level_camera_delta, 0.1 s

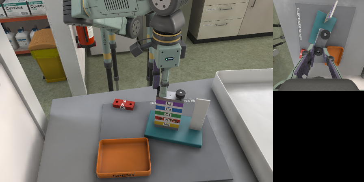R 65 369 424, 0 100 0, 11 0 -99, 25. Base. Camera 559, -1 67 74, 100 2 0

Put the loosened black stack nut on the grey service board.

R501500501500441500489 B500500500
